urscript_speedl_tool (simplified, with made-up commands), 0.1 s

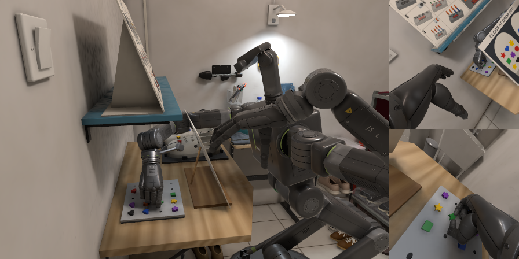R -126 507 800, 0 100 -2, 15 -2 -99, 3, tips 18 32 106, 18 57 108, 6 43 72, -10 40 64, -21 39 57. L 101 236 581, -26 96 9, 91 28 -30, 96, tips 15 12 123, 21 -106 124, 4 -106 125, -13 -107 122, -28 -104 102. Base. Camera 514, 0 29 96, 100 1 0

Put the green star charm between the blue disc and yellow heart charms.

right: speedl(in_tool([0.000, 0.000, 0.000, 0.00, 0.00, 0.00]), a=5)
right: rq_move(254)
right: set_thumb([0.000, 0.000, 0.000])
right: set_index([0.000, 0.000, 0.000])
right: set_middle([0.000, 0.000, -0.011])
right: set_ring([0.000, -0.001, -0.011])
right: set_little([0.000, 0.000, 0.000])
left: speedl(in_tool([0.000, 0.000, 0.000, 0.00, 0.00, 0.00]), a=5)
left: rq_move(0)
left: set_thumb([0.000, 0.000, 0.000])
left: set_index([0.000, 0.000, 0.000])
left: set_middle([0.000, 0.000, 0.000])
left: set_ring([0.000, 0.000, 0.000])
left: set_little([0.000, 0.000, 0.000])
set_base([0.000, 0.000, 0.00])
